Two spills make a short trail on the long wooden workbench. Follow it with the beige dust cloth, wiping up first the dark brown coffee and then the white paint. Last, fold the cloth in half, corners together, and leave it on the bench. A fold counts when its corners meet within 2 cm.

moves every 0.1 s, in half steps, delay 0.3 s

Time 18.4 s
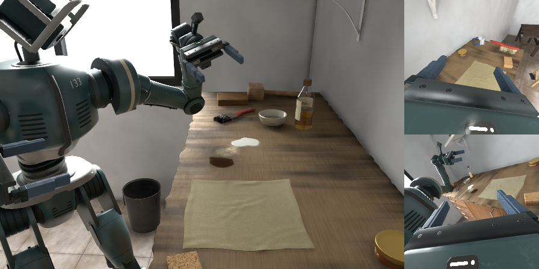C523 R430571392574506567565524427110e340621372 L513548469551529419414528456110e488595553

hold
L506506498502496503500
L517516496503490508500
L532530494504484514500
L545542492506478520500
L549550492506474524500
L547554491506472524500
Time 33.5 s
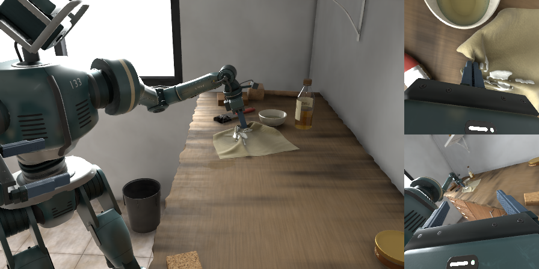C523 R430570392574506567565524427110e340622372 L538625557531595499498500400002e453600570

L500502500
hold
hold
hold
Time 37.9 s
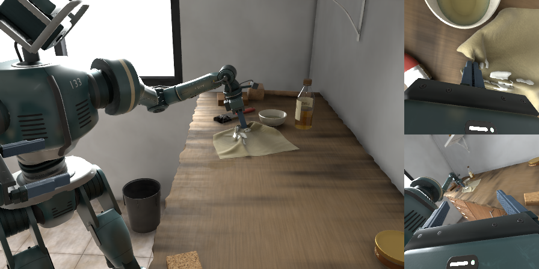C523 R430571392574506567565524427110e340622372 L538625557531595499498500400002e453600570

hold
hold
hold
hold
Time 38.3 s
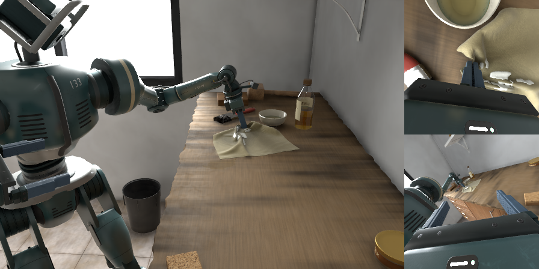C523 R430571392574506567565524427110e340622372 L538625557531595499498500400002e453600570

hold
hold
hold
hold
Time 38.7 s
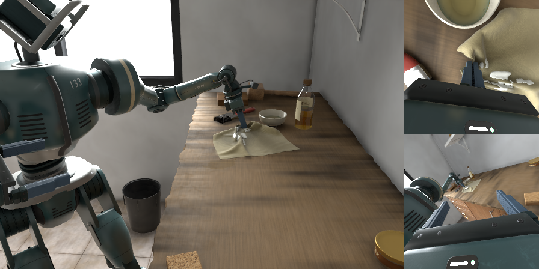C523 R430571392574506567565524427110e340622372 L538625557531595499498500400002e453600570

hold
hold
hold
hold
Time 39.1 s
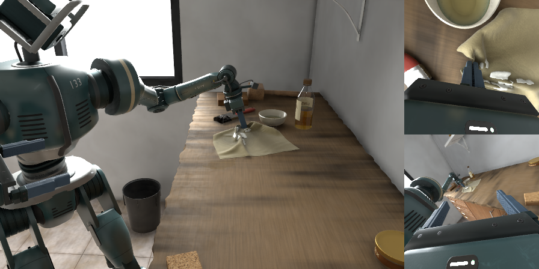C523 R430571392574506567565524427110e340622372 L538625557531595499498500400002e453600570

hold
hold
hold
hold
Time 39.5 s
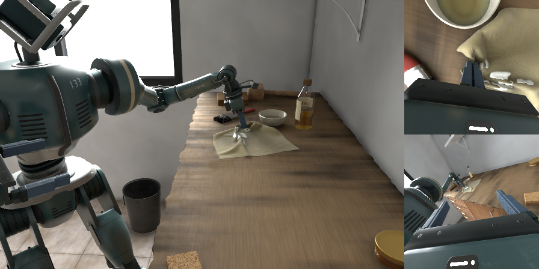C523 R430571392574506567565524427110e340622372 L538625557531595499498500400002e453600570

hold
hold
hold
hold
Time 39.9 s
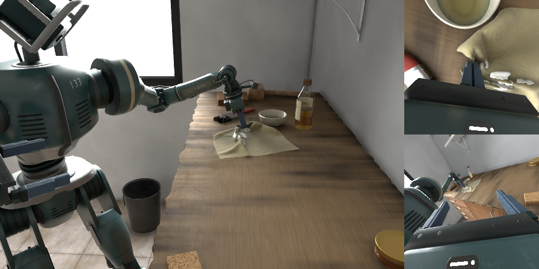C523 R430571392574506567565524427110e340622372 L538625557531595499498500400002e453600570

hold
hold
hold
hold
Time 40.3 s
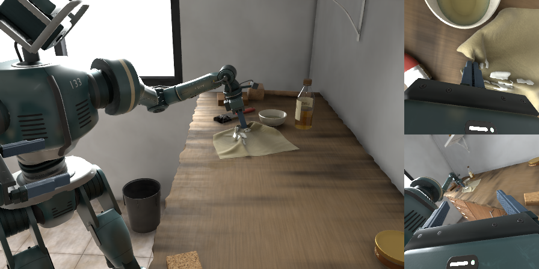C523 R430571392574506567565524427110e340622372 L538625557531595499498500400002e453600570

hold
hold
hold
hold
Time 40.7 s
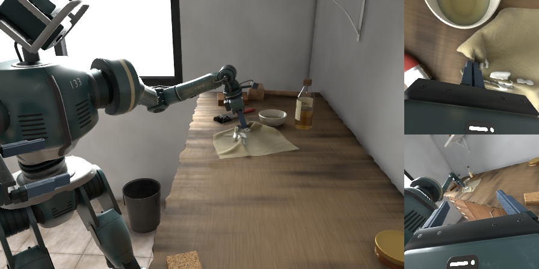C523 R430571392574506567565524427110e340622372 L538625557531595499498500400002e453600570

hold
hold
hold
hold
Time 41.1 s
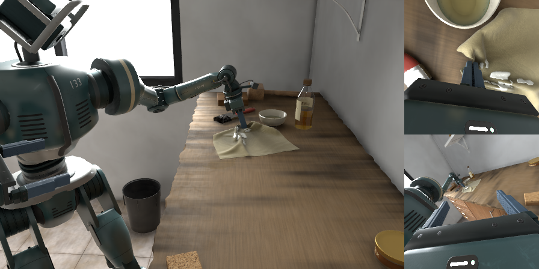C523 R430571392574506567565524427110e340622372 L538625557531595499498500400002e453600570

hold
hold
hold
hold
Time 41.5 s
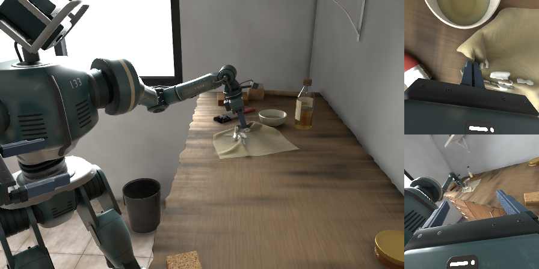C523 R430571392574506567565524427110e340622372 L538625557531595499498500400002e453600570

hold
hold
hold
hold
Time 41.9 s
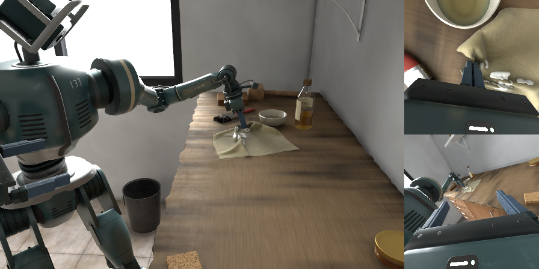C523 R430571392574506567565524427110e340622372 L538625557531595499498500400002e453600570

hold
hold
hold
hold
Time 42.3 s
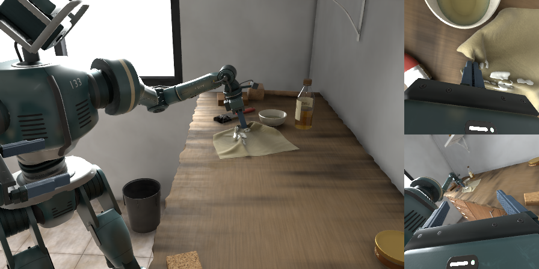C523 R430571392574506567565524427110e340622372 L538625557531595499498500400002e453600570

hold
hold
hold
hold
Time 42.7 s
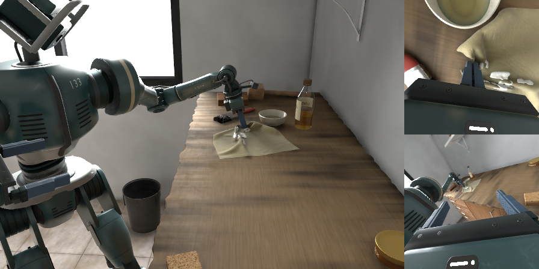C523 R430571392574506567565524427110e340622372 L538625557531595499498500400002e453600570

hold
hold
hold
hold
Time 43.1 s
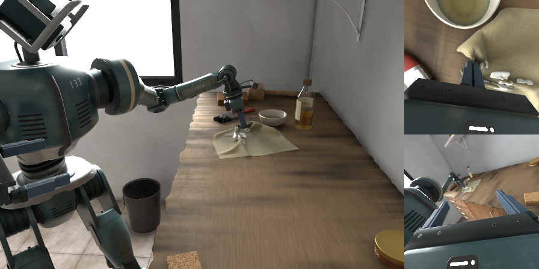C523 R430571392574506567565524427110e340622372 L538625557531595499498500400002e453600570

hold
hold
hold
hold
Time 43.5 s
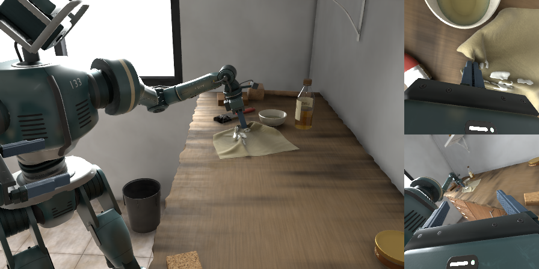C523 R430571392574506567565524427110e340622372 L538625557531595499498500400002e453600570

hold
hold
hold
hold
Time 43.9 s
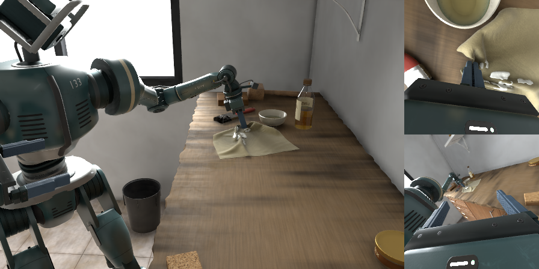C523 R430571392574506567565524427110e340622372 L538625557531595499498500400002e453600570

hold
hold
hold
hold
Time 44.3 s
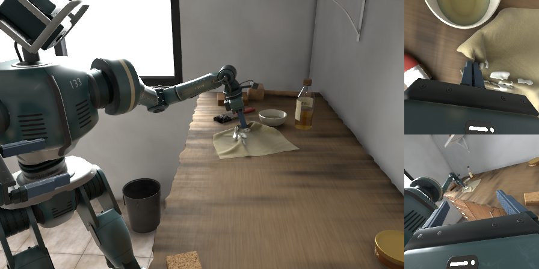C523 R430571392574506567565524427110e340622372 L538625557531595499498500400002e453600570

hold
hold
hold
hold
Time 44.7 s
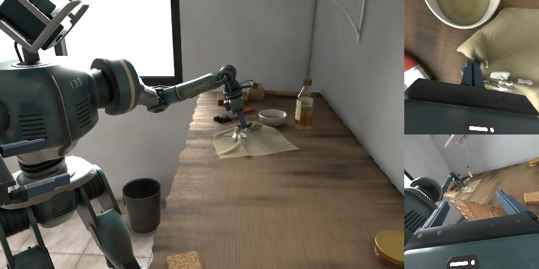C523 R430571392574506567565524427110e340622372 L538625557531595499498500400002e453600570

hold
hold
hold
hold
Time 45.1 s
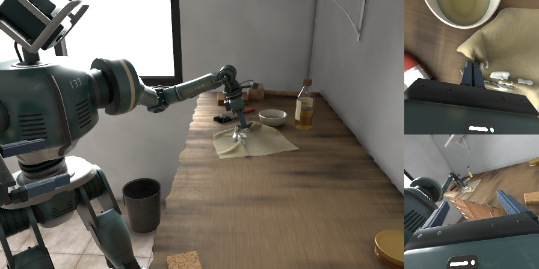C523 R430571392574506567565524427110e340622372 L538625557531595499498500400002e453600570

hold
hold
hold
hold
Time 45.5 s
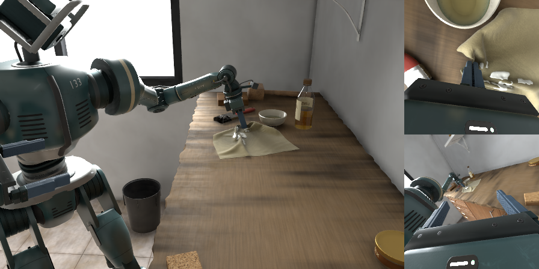C523 R430571392574506567565524427110e340622372 L538625557531595499498500400002e453600570

hold
hold
hold
hold
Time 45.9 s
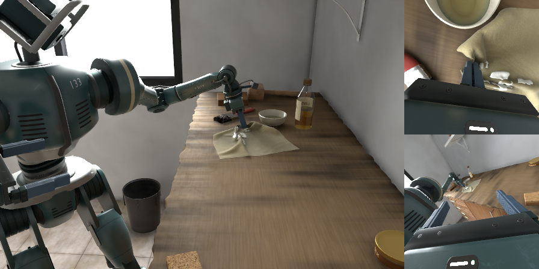C523 R430571392574506567565524427110e340622372 L538625557531595499498500400002e453600570

hold
hold
hold
hold
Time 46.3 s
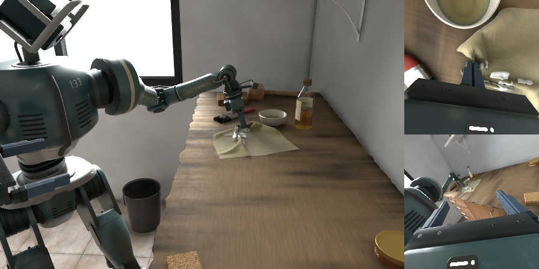C523 R430571392574506567565524427110e340622372 L538625557531595499498500400002e453600570

hold
L500502500500500500510
L500502500500500500507
L500502500500500500517
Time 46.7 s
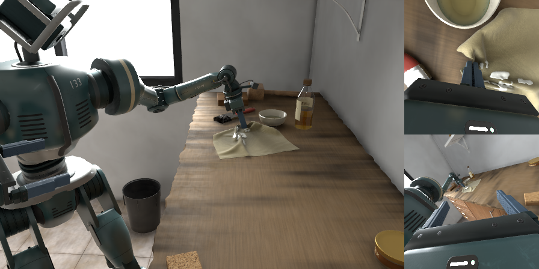C523 R430571392574506567565524427110e340622372 L538625557531595499498500400002e453600570

hold
hold
hold
L501500502500500500510
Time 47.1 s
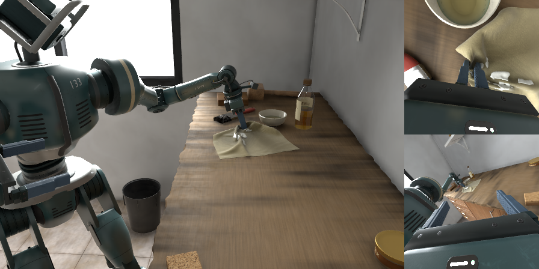C523 R430571392574506567565524427110e340622372 L538625557531595499498500400018e453600570

L501488502
L502474499500500500505
L502460489500502500500
L505450478500502500506
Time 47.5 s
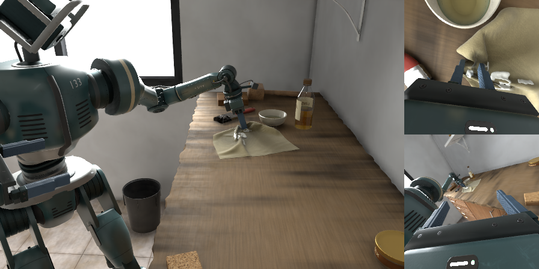C523 R430571392574506567565524427110e340622372 L538625557531595499498500400032e453600570

L504460473500512500500
L504480473500526500506
L504496466500536500500
L507500455500540500506
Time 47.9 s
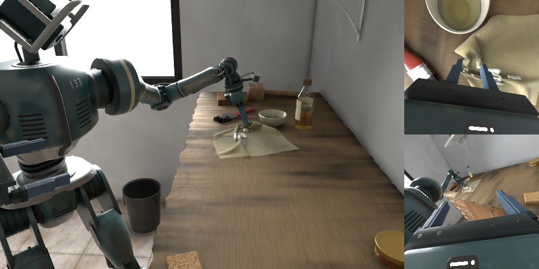C523 R430571392574506567565524427110e340622372 L539616554531595499496500400041e456598571

L508500450500540500500
L508500447500540500506
L508500447500540500500
L507500448500538500506
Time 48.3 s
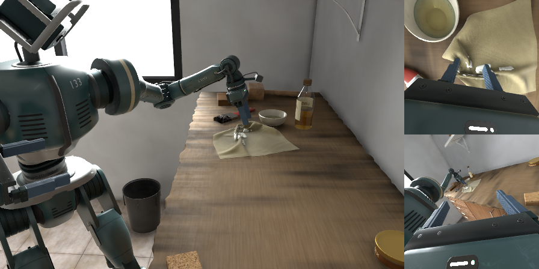C523 R430571392574506567565524427110e340622372 L540615546529595491470500404053e459596570

L507500448500538500500
L507500448498538501506
L507500448498540501500
L505500449500540500506
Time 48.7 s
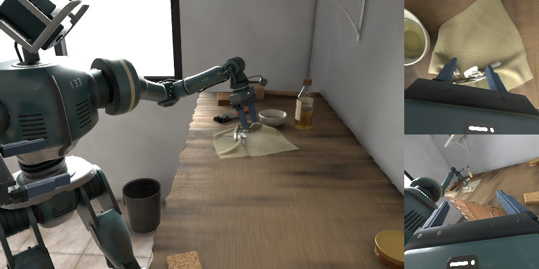C523 R430571392574506567565524427110e340622372 L541615535526595484445501417065e463594570

L505500449500538500500
L508500450500538500506
L508500450500538500500
L505500449500538500505
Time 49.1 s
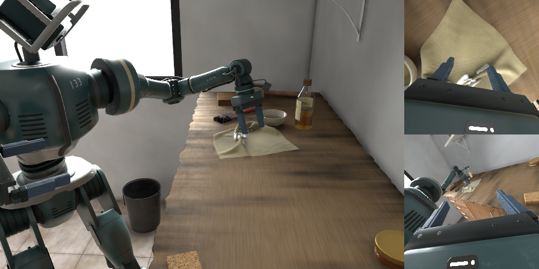C523 R430571392574506567565524427110e340622372 L542615524520595477423500436077e469591568

L503500457500540500500
L503502467500540500500
L503508472500530500500
L503518472500516500500
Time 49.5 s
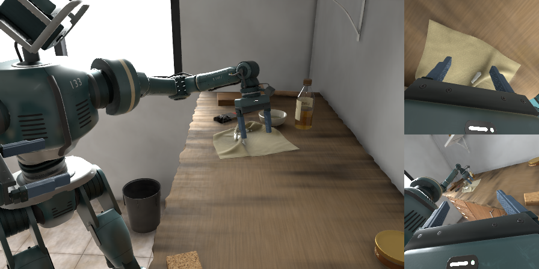C523 R430571392574506567565524427110e340622372 L544615514512595472408500460089e476586566

L503530479
L502540489
L501538497
L500530500
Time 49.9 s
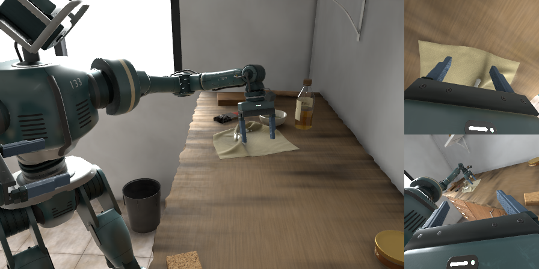C523 R430571392574506567565524427110e340622372 L544617508507595471402500478089e480583565

L500516500
L501506502
hold
hold
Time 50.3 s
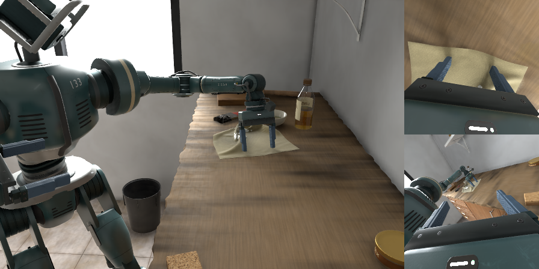C523 R430571392574506567565524427110e340622372 L545625507507595471403500477089e480583565

hold
hold
hold
hold
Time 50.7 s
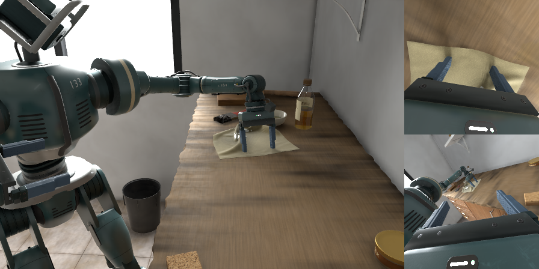C523 R430571392574506567565524427110e340622372 L545625507507595470403500477089e480584565

L500504500
L500508500
L498510501
L500512500
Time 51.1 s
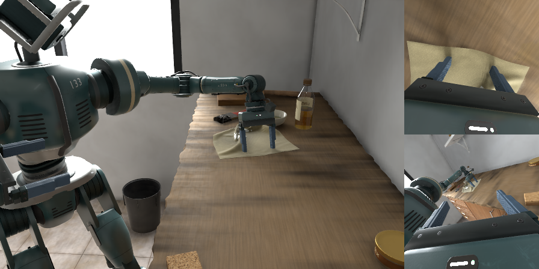C523 R430571392574506567565524427110e340622372 L545625507507595470403500477089e480584565

L502510492
L502510482
L508510468
L510510457
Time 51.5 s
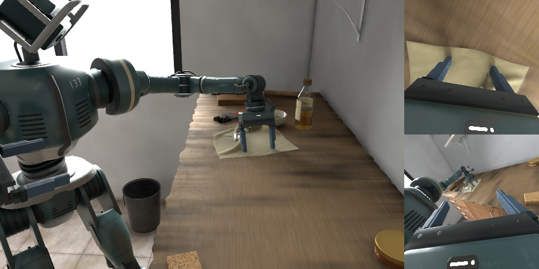C523 R430570392574506567565524427110e340621372 L545625507506595470403499477088e480584565

L513508451499500498500
L512508449
L512508449
L510508450
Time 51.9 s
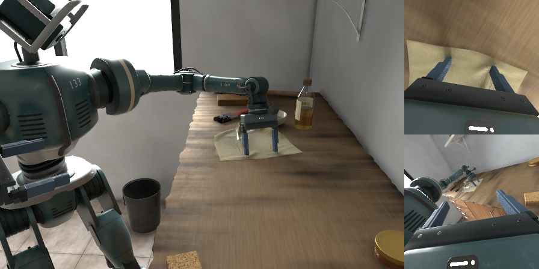C523 R430571392574506567565524427110e340622372 L546625500506595470403499478088e484580563

L508508450
L502508448
L497508447
L491508446499502498500
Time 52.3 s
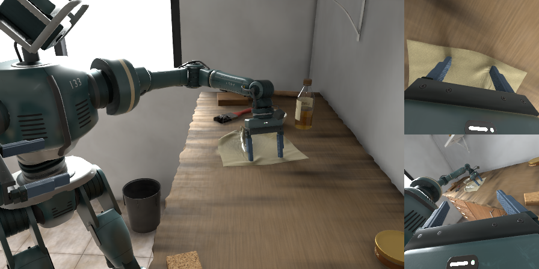C523 R430570392574506567565524427110e340622372 L548625490506595470402499478088e490572559

L481508441499506498500
L469510434499510498500
L462510431499512498500
L458510432499512498500
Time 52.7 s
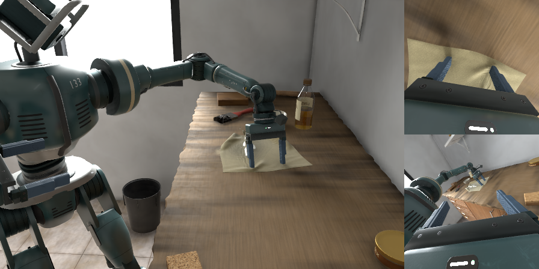C523 R430570392574506567565524427110e340622372 L547625479506595470402499479088e496564553

L456510433500512500500
L456510433502510499500
L456510433500510500500
L455510431499510498500
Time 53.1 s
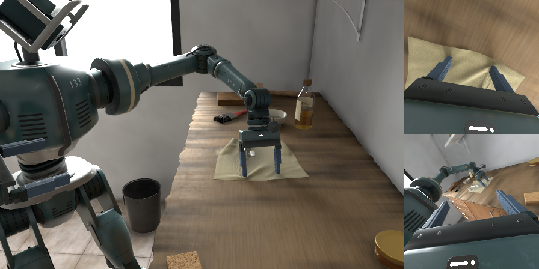C523 R430570392574506567565524427110e340622372 L540625465504595469401500487088e500556546

L456508433499512498500
L455510431499512498500
L461508430499510498500
L465508428500510500500
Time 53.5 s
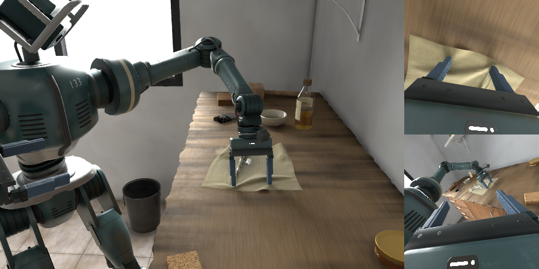C523 R430570392574506567565524427110e340622372 L531625452501595469400500495088e505548536

L472508425
L480508422
L487508422499500498500
L492508422
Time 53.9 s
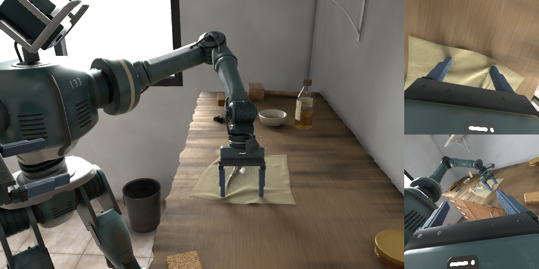C523 R430570392574506567565524427110e340622372 L523625438499595469400499503088e508542523

L495508434
L497508452
L499508472
L501508487
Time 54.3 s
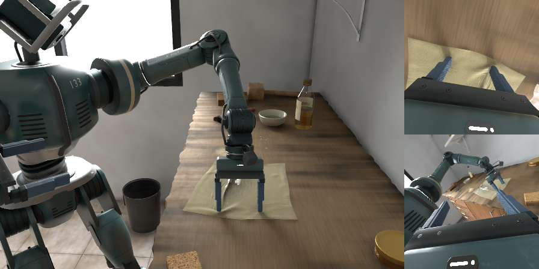C523 R430570392574506567565524427110e340622372 L521625422499595469400500503088e510539507

hold
hold
hold
hold
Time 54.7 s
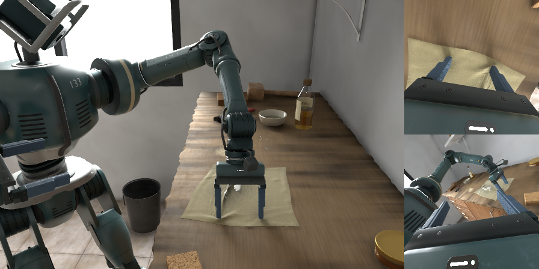C523 R430570392574506567565524427110e340622372 L521625418499595469400500503089e510539500

hold
hold
hold
hold
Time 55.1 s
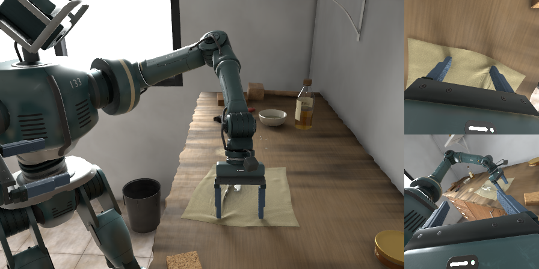C523 R430570392574506567565524427110e340622372 L521625417499595469400500503089e510539500

hold
hold
hold
hold
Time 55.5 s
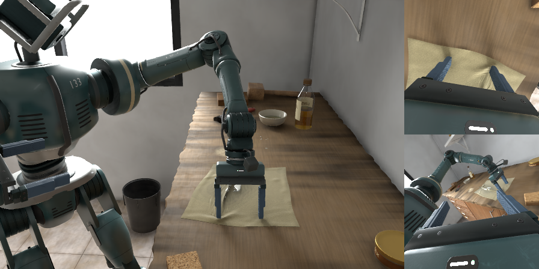C523 R430570392574506567565524427110e340622372 L521625417499595469400500503089e510539500

R516508506497504507500 L502494499
R531516515493508514492 L502482499499498498497
R547524524488512522500 L511466498499496498496
R559530531486516526493 L519462500500492500500
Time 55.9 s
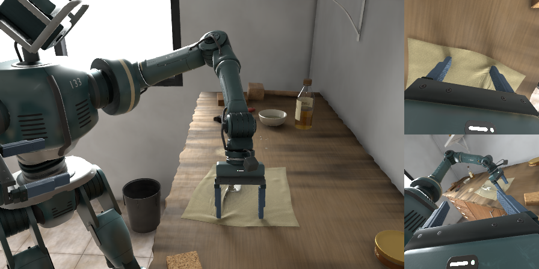C523 R431571392574506567564524427110e340622372 L521624418499595469400500503089e510539500

R567532533484520530500 L522472497500482500500
R568534532484520530495 L519488497500470500500
R566534531484520530500 L522494497499466498500
R565534534485520531495 L528496499497464499495
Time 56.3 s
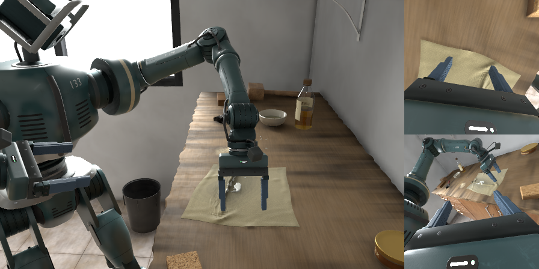C523 R441576398577524559553527420097e344617366 L524618417501595468400500498085e509537502

R565534534483520533500 L533496500497464499500
R564532532483518533495 L532496498500464500497e497492488
R563532531484518530500e610466512 L532496498500464500500
R562532533484520530495 L532496498499464498500
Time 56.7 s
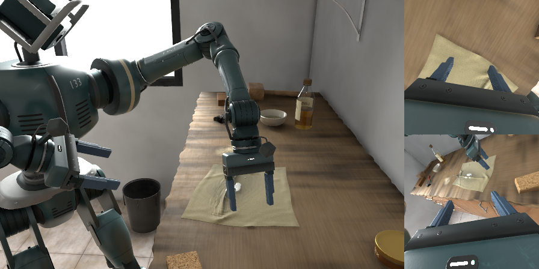C523 R456583405576548544535527410087e360609359 L529617417509595469404500473080e508534500

R562532533484520530500 L533496500499464498500
R561530532484518530495 L532494498499466498495e496496483
R560530533485518531500 L531494499497466499500e498502487
R561530534485518531495 L531496499497464499497e501506487
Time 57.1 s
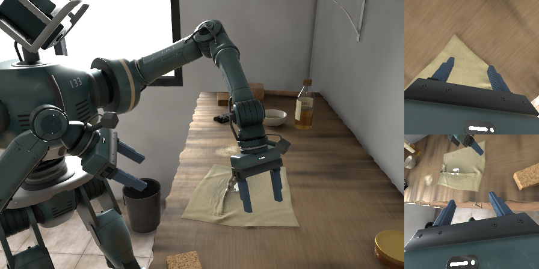C523 R469590412567569527516522404077e383601360 L536616416518594472414501449077e507532497

R561530534484518530500 L532496501500464500500e504510488
R556528530484518530495 L531496499500464500500e506514487
R541524523485518529500e563446552 L533496500499464498500e501508483
R527520516486516526500e547442539 L532496501499466498495e497504478
